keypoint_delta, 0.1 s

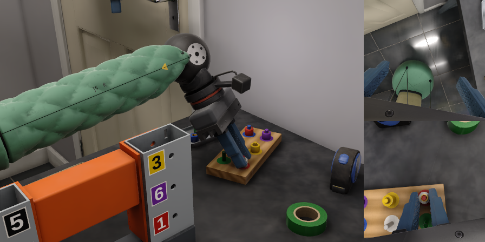R 89 469 774, 46 87 -20, -39 0 -92, 17. L -157 253 1117, 0 100 0, 8 0 -100, 110. Camera 507, -2 45 89, 100 4 0

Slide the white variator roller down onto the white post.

R501493500493500485506500516 L500500500500500500500500500
